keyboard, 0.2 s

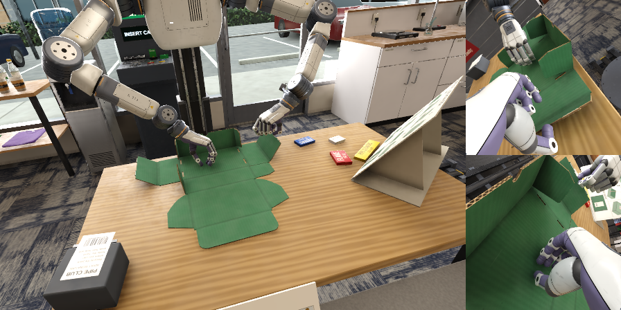R -146 511 786, 7 97 -23, 96 -1 27, 12, tips 14 35 123, 20 59 123, 4 64 125, -12 65 121, -28 67 109. L 102 464 873, -10 99 -3, 96 10 27, 24, tips 16 -17 107, 17 -70 105, 6 -44 72, -10 -40 64, -21 -39 57. Base. Camera 528, -4 53 85, 100 7 0

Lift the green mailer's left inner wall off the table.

R> z8 thumb 0 -1 0 L> a17 r5 s5 x18 thumb 0 -2 -1 middle 0 0 -2 ring 0 0 -2 little 1 0 -1
